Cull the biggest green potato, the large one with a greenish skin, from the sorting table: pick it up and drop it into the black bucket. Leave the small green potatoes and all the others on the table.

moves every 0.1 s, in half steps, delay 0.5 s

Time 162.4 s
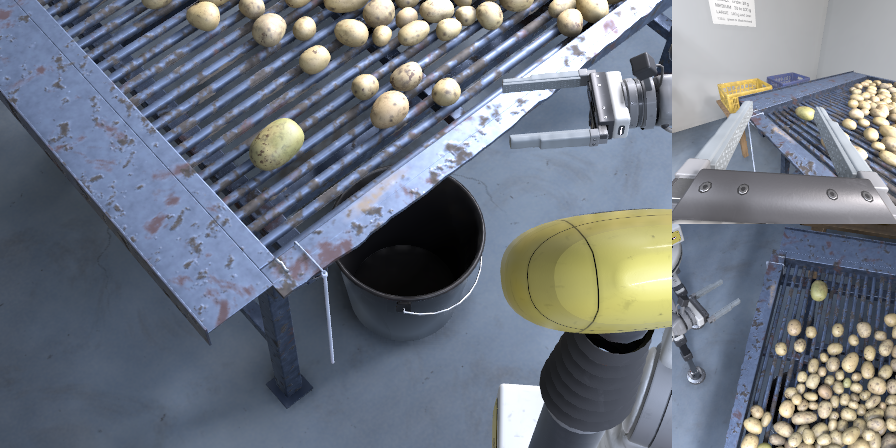C560 R543798460400507497497505600080e603719420

hold
R489506505501498497500
R470516513503496493500
R444528524504492488500
R423538533506490481500
R407546541508486476500
R401548546510486472500
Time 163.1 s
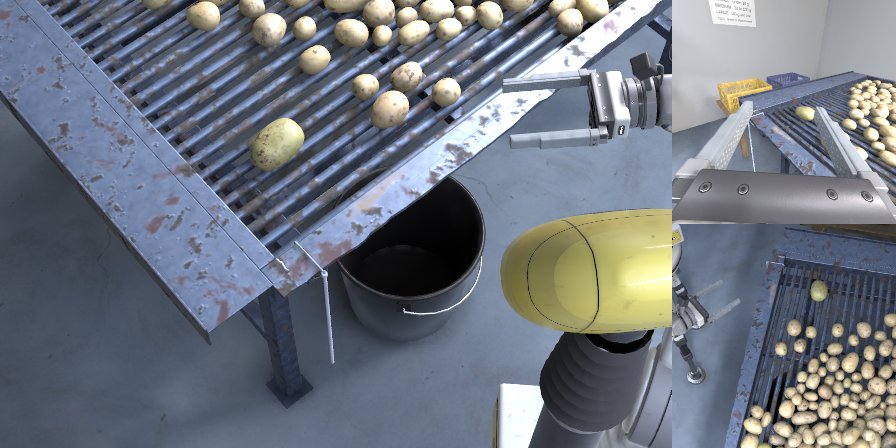C560 R543798460400508497497505600080e603719420

R397550548510484472500
R398548550512484472500
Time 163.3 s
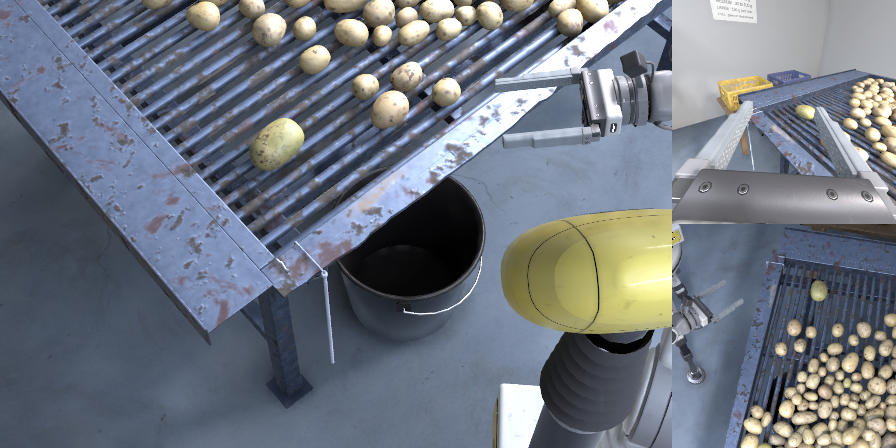C560 R538800462401511495495504600080e600720422

R398550550512482472500
R401548550512482472500
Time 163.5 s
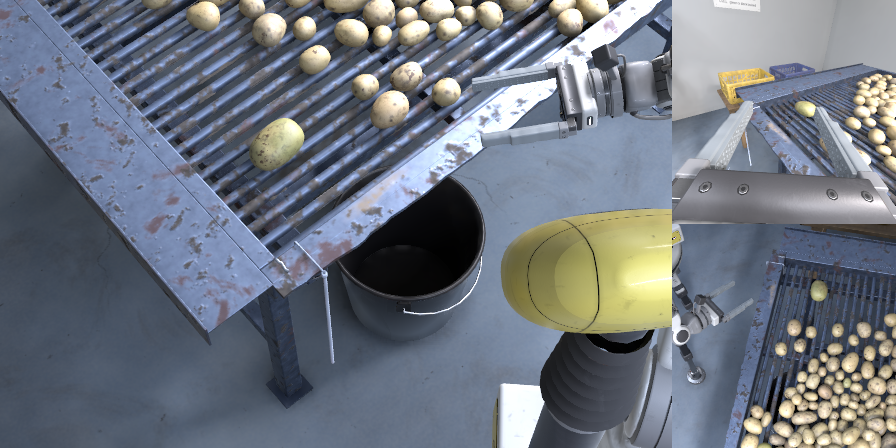C560 R529805466402519491491502600080e594722425

R401550550514482471500
R401552550515484473500
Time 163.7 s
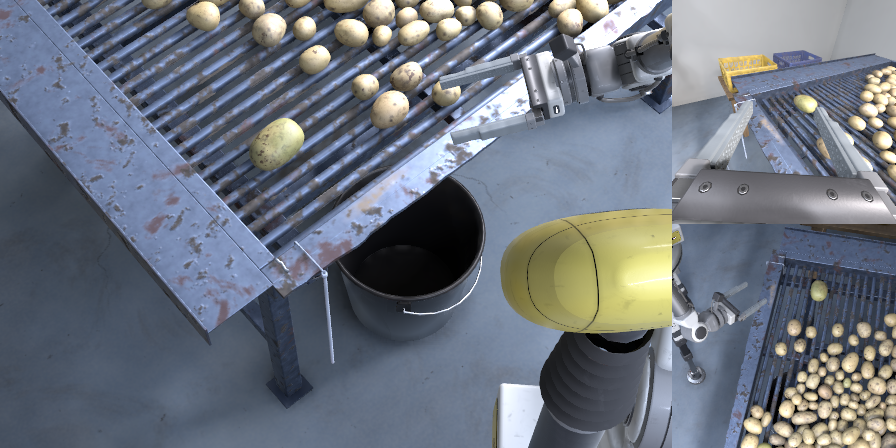C560 R520809470405528486486500599080e586724427

R403550546514484474500
R408550539513486477500
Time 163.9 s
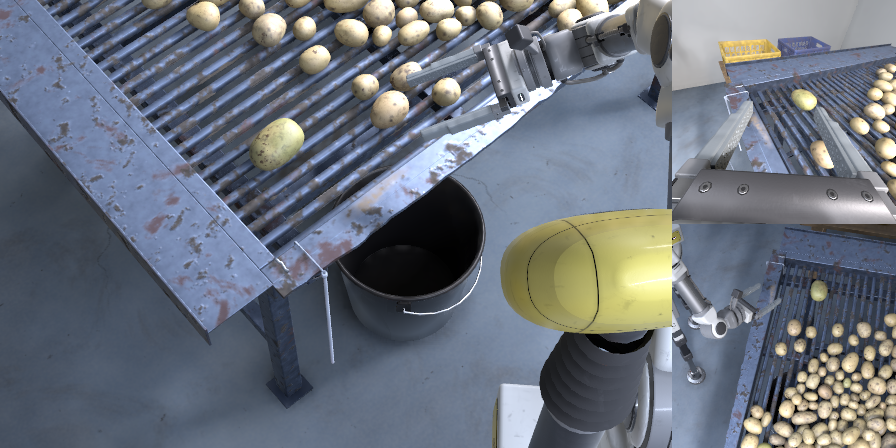C560 R510814475409537481479498598080e578728430

R423546526511488480500
R441540513510490486500
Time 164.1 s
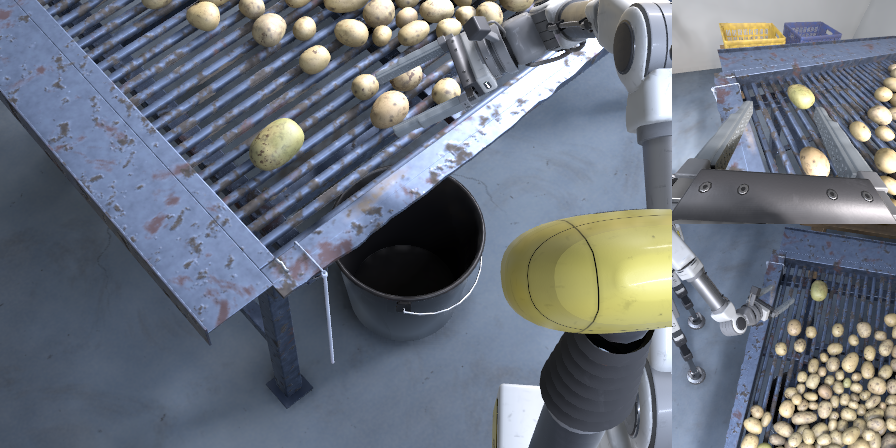C560 R500819480414546477472496596080e570732432

R465528505
R484512501
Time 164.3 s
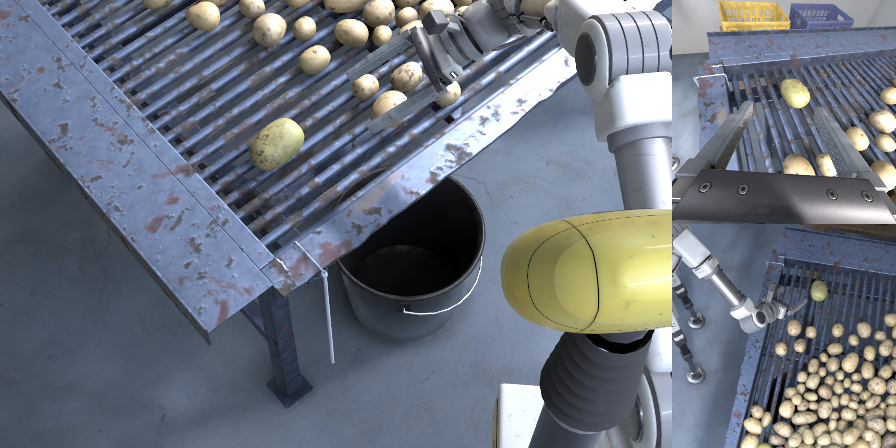C560 R491824485420555475466494594080e561739434

R496502501502500499500
hold
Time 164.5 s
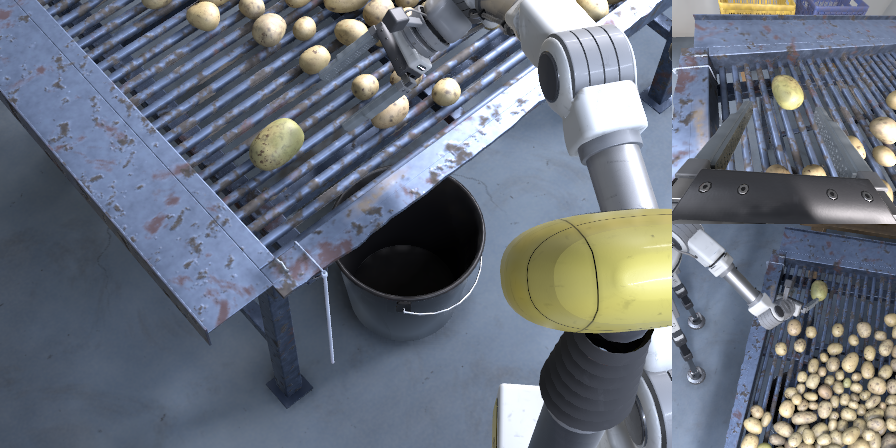C560 R483828487425561473462493592080e554746434

hold
R488512496500498500500
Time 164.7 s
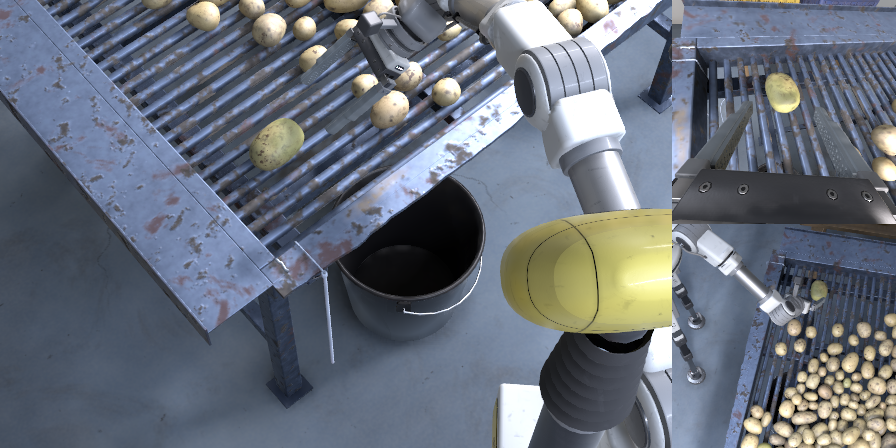C560 R479831488428564473459492591080e550750434

R474526491500494500500
R456544482499488498500
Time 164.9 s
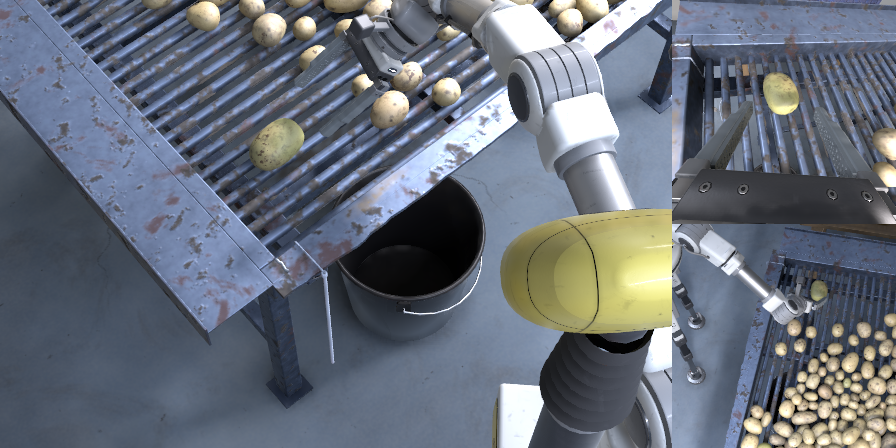C560 R478831488428564473459492591080e549750434

R447552476501484497500
R446554474502486499500
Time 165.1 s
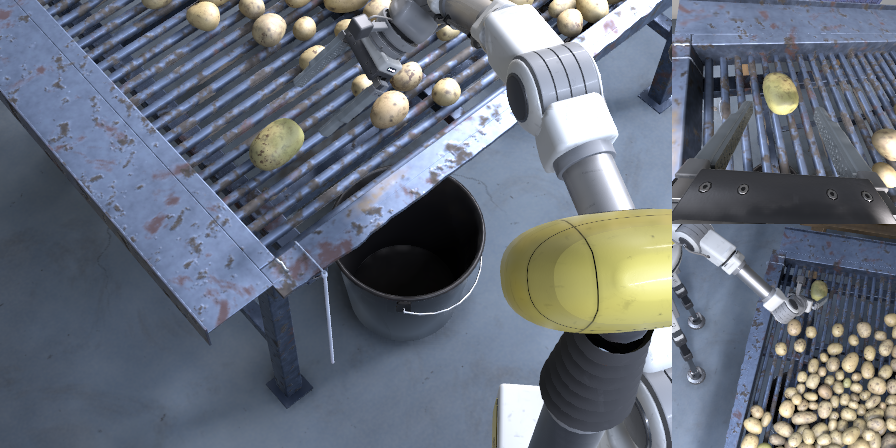C560 R478831488429565473459492591080e549750434

R451550475
R462540480
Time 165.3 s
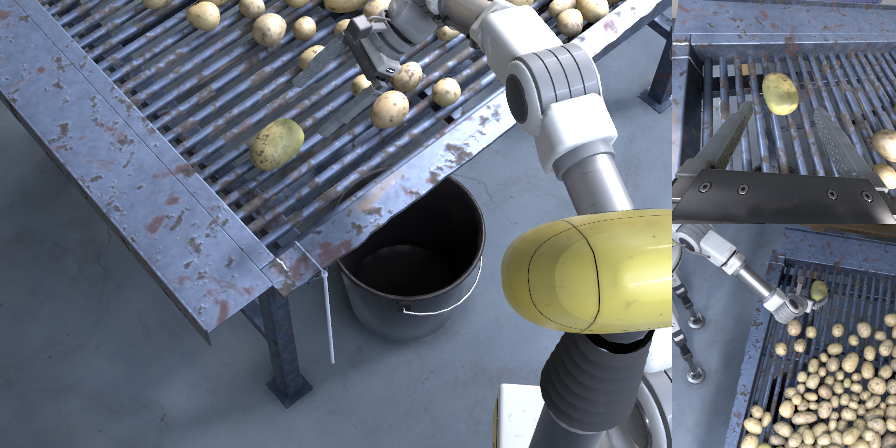C560 R476834487429565472457492590080e548753434

R467532484500500500500
R479520490
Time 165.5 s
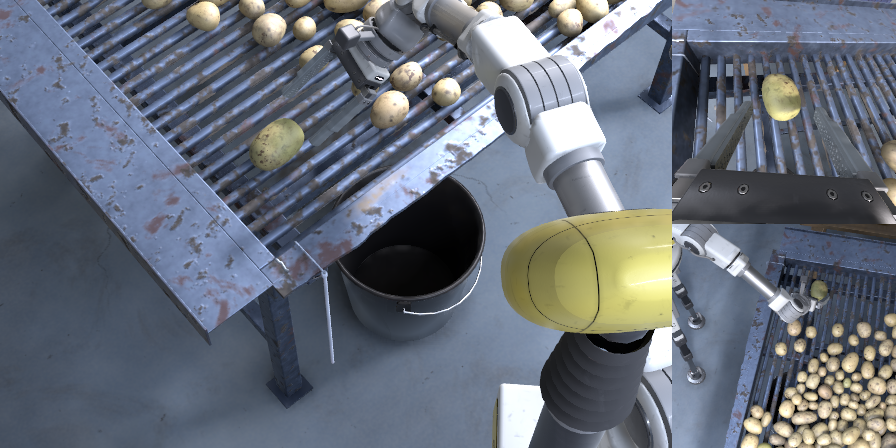C560 R471838485431565468453493588080e544760434

R487512495500500500460
R493506497500500500460
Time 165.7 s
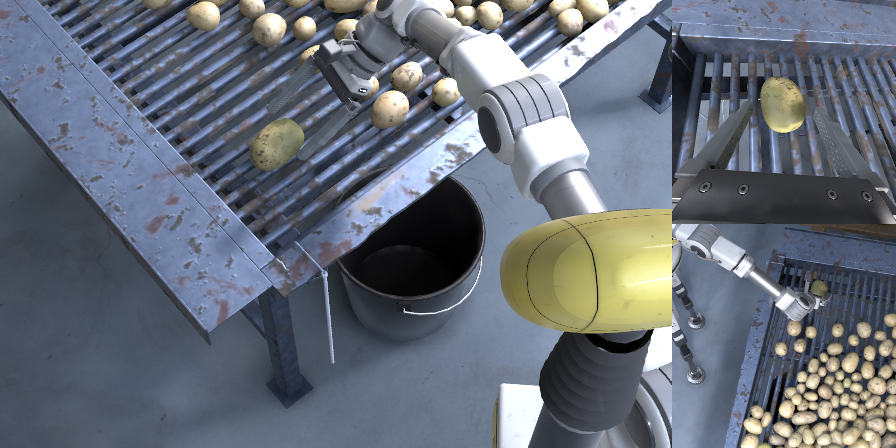C560 R466843483432566466450492586080e541766433

R497504499500500500460
R500502500500500500490
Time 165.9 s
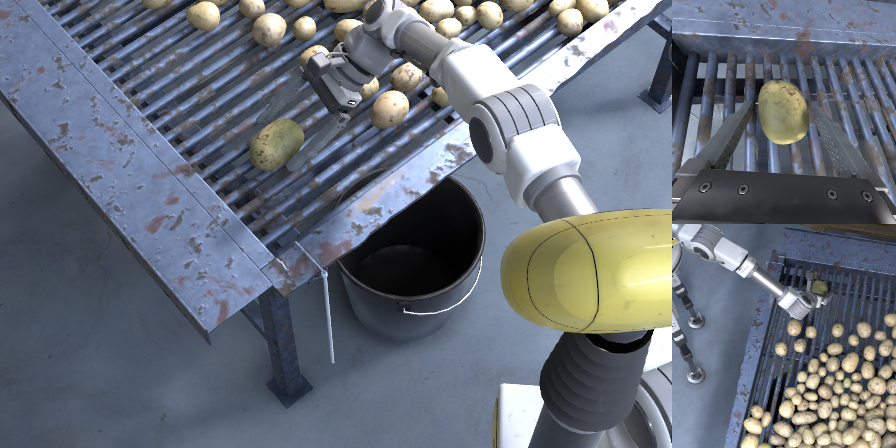C560 R463847481432565466450492586080e539769433

R500502500500500500490
R500502500500500500490
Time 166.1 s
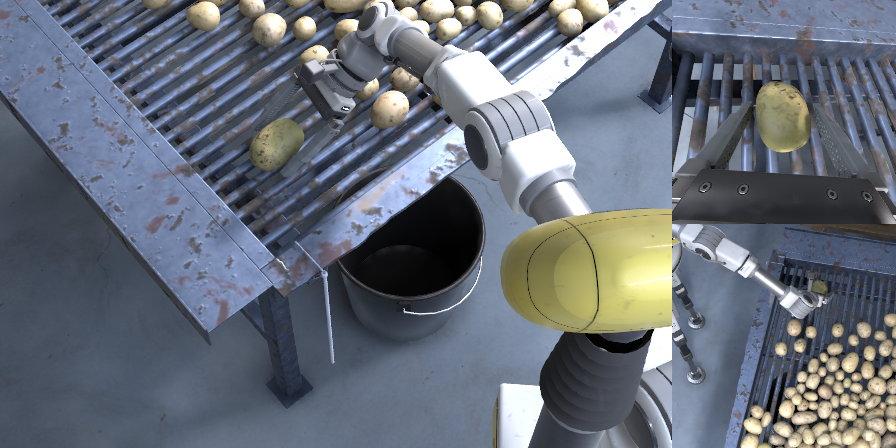C560 R461848480432566466450492586072e539770432

hold
hold
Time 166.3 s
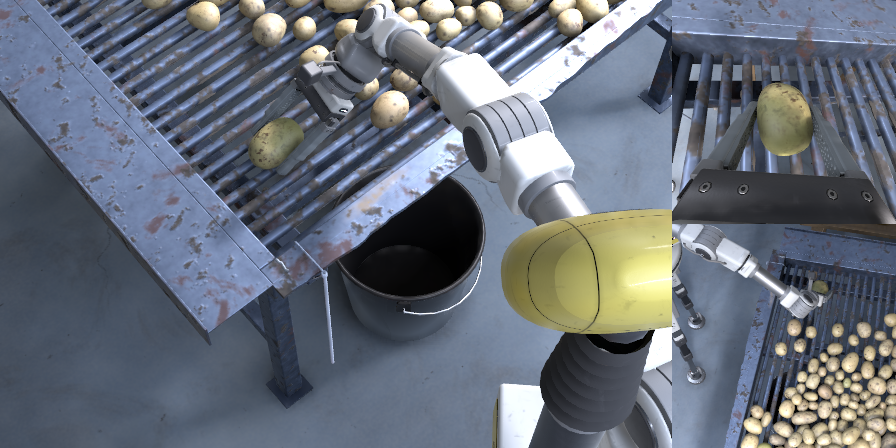C560 R461848480432566466449492586065e538771432

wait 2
R500482500
R502458499
R504426499
R512410497
R515414494e506414491
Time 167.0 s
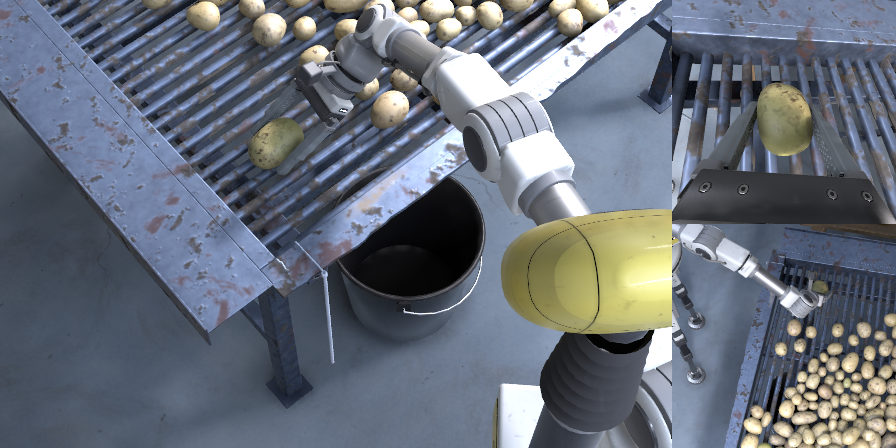C560 R461848480432565466449492586065e538770432

R519430492
R513462494
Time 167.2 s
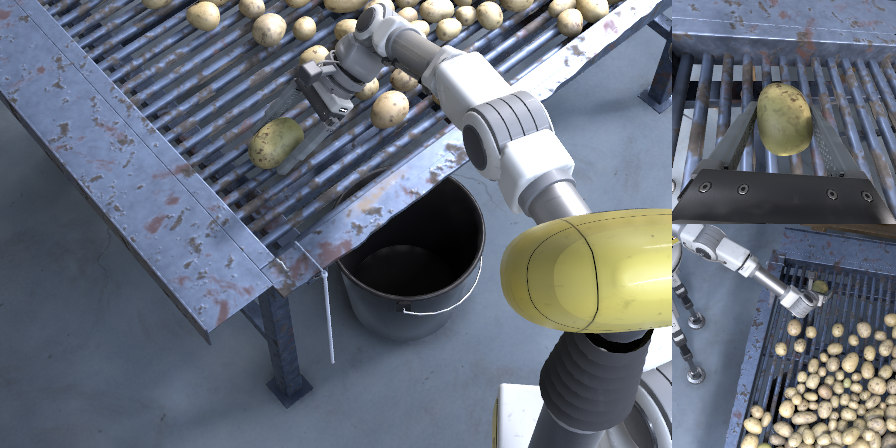C560 R461845480432565466450492586065e539767432

R506484498
hold
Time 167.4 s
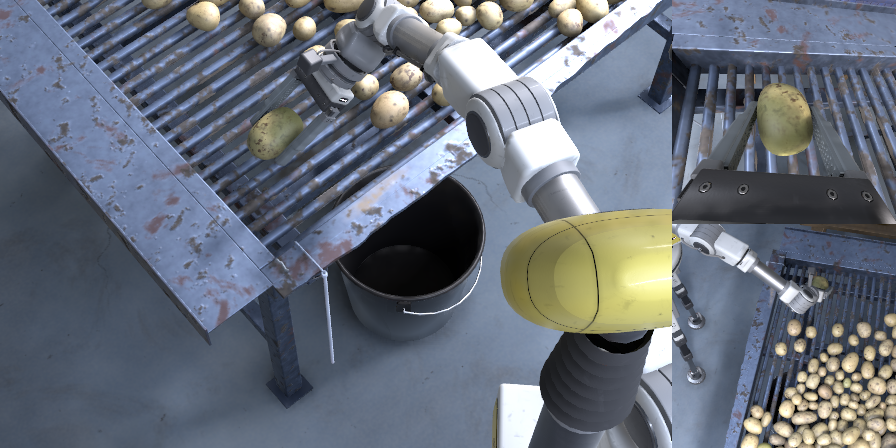C560 R462837480432566467450492586065e539759432

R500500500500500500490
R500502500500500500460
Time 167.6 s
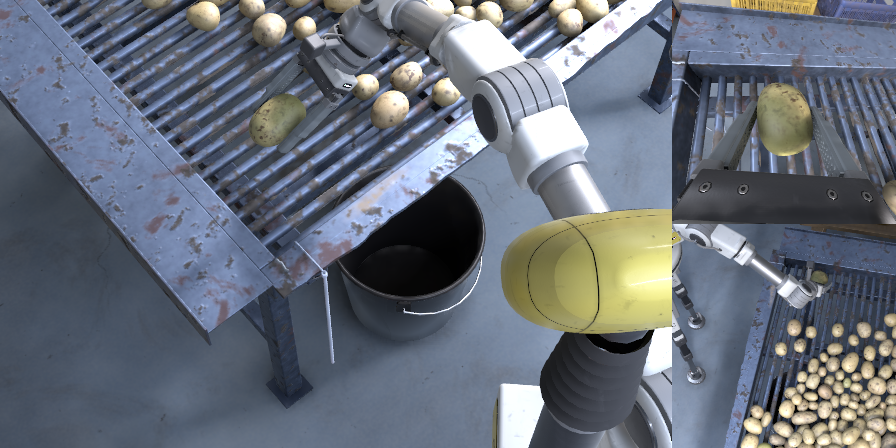C560 R464830479432566467450492586065e540751431

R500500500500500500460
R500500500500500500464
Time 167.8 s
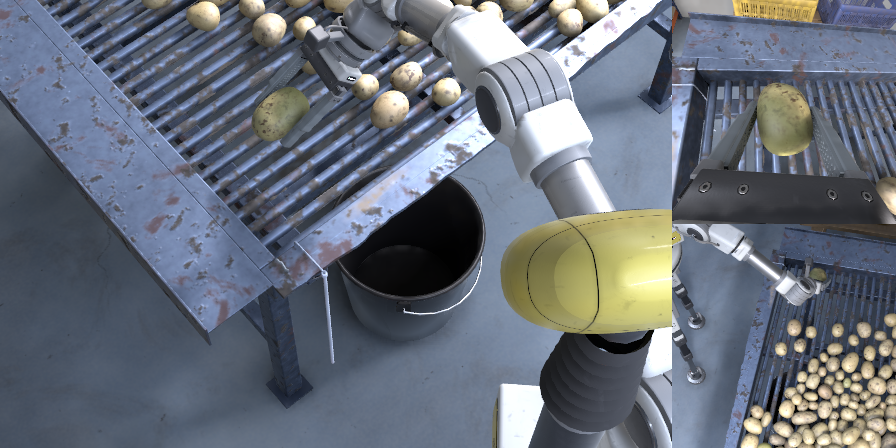C560 R465828479432565466450492586061e540749431

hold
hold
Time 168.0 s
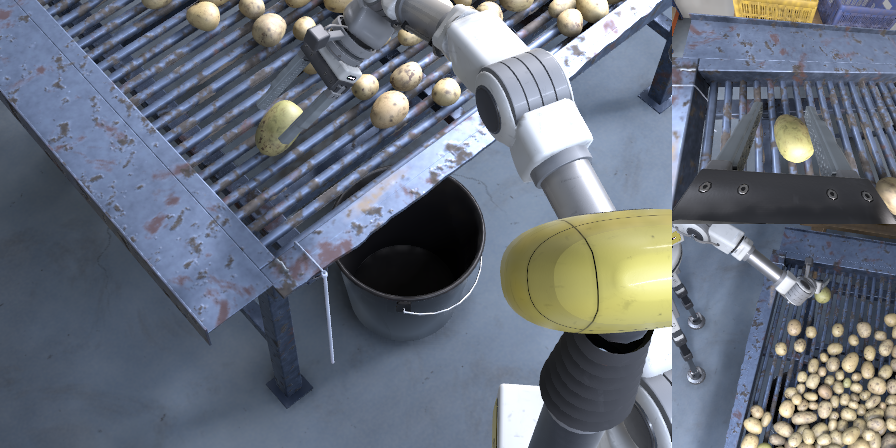C560 R465828479432565466450492586051e540749431

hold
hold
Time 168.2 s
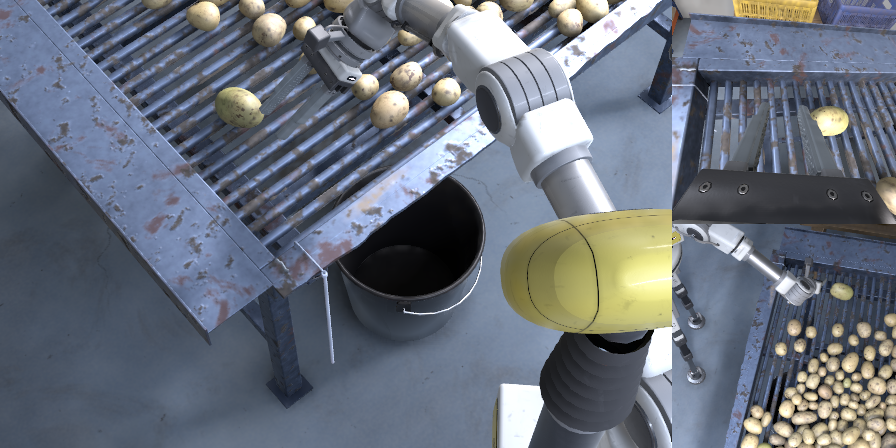C560 R465828479432565466450492586022e540749431

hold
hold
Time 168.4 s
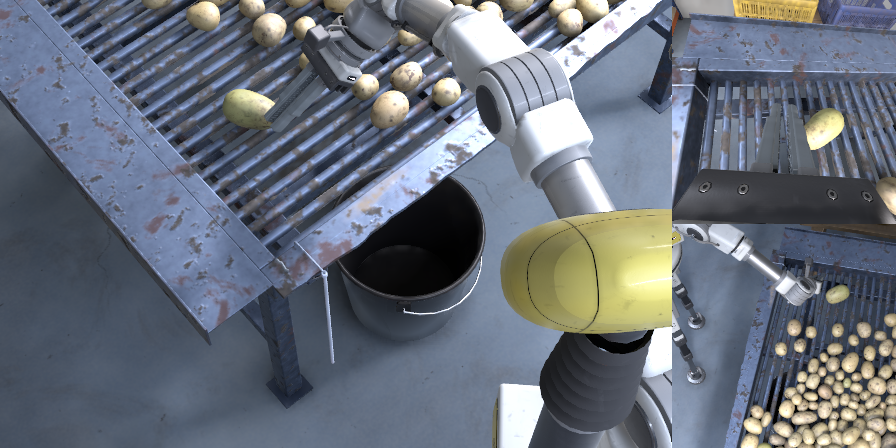C560 R465828479432565466450492586000e540749431

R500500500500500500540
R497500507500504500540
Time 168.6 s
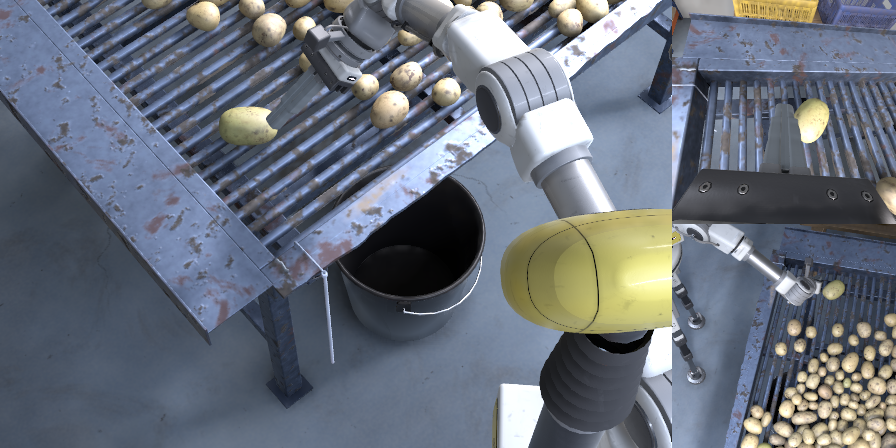C560 R465828479432565466450492586000e540749431

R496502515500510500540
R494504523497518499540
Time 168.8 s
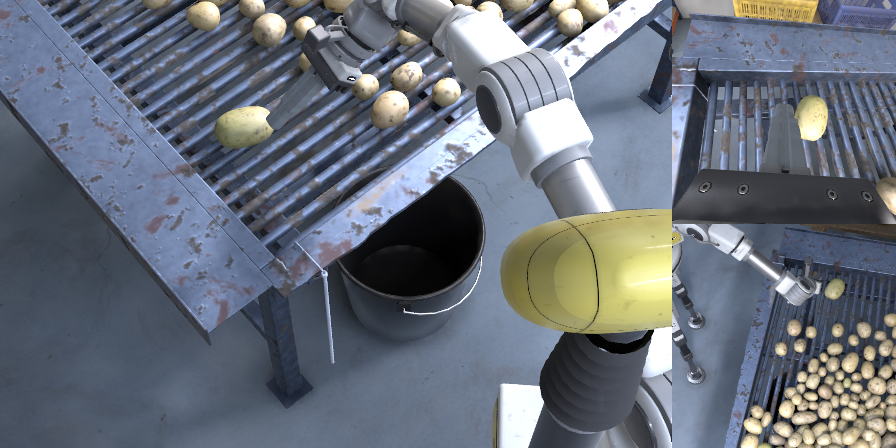C560 R465828479432565466450492586000e540749431

R492508527497522499540
R488512532498524501532
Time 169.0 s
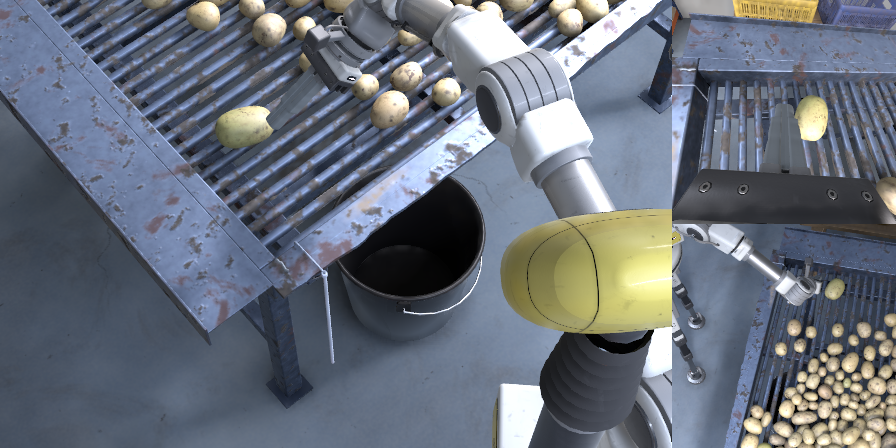C560 R465828479432565466450492586005e540749431

R484516533498524501500
R480522531498522501500
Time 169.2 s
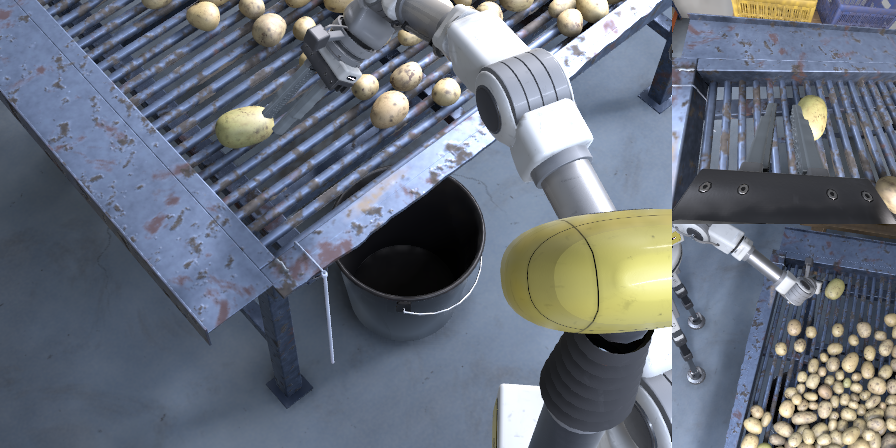C560 R464828480431565468452492587034e541749431

R476526526498520501500
R472534519498518501500
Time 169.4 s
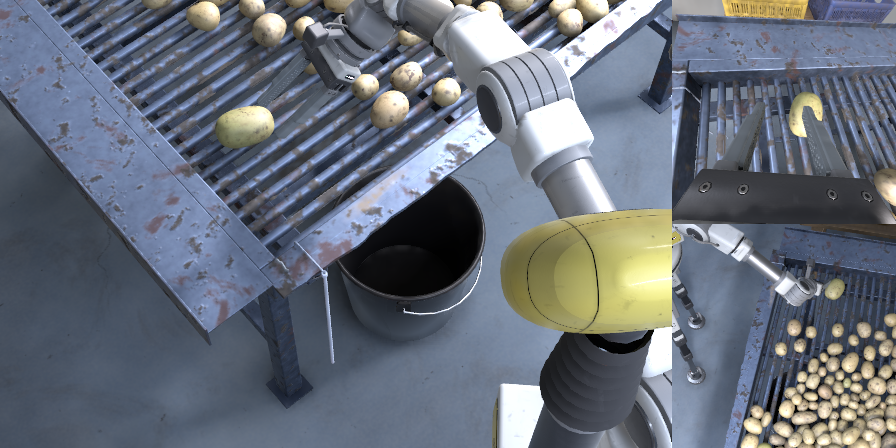C560 R463828483429565472458493591063e541749431

R467538513500514500500
R465546505499510498500
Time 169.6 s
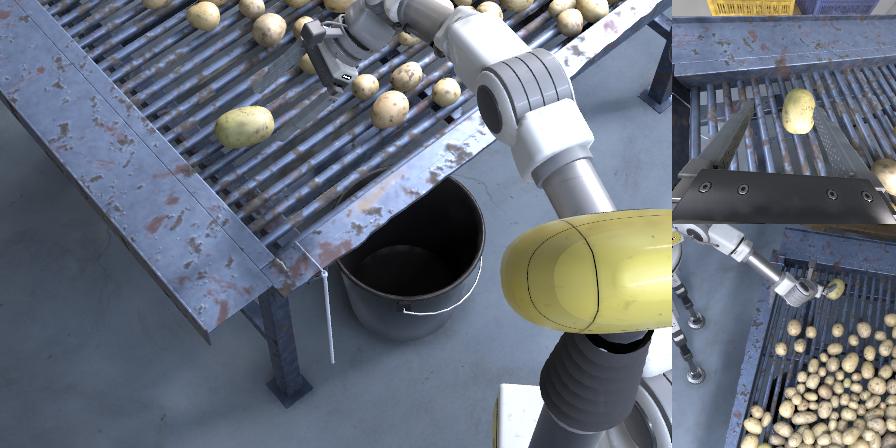C560 R462830486427565478466494594080e541750431

R463548503500506500500
R466548499
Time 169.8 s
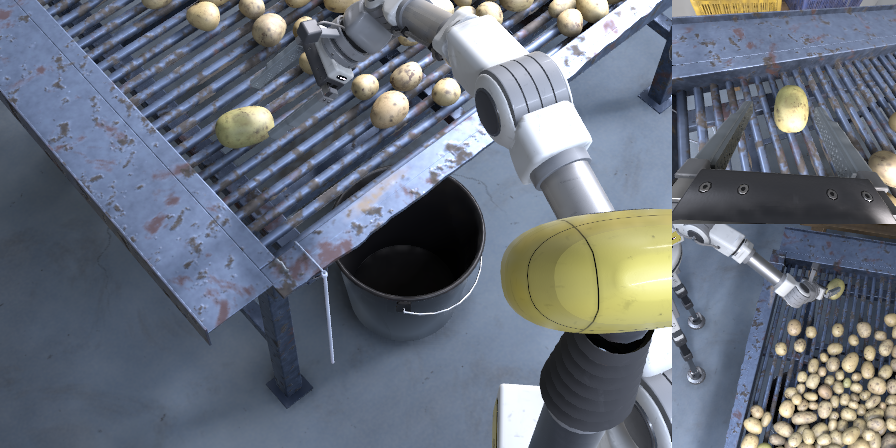C560 R460832489426564482472494596080e540752431

R469544497
R473536496500502500500
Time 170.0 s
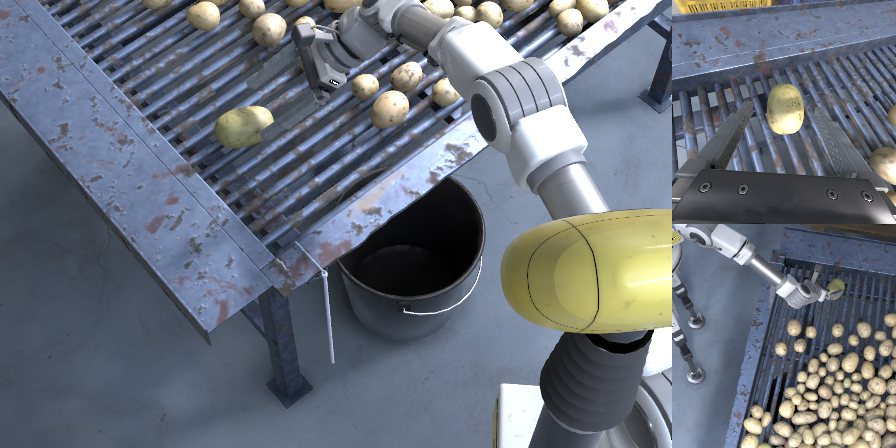C560 R457836490425564486477495597080e539755431

R482528498
R487516499
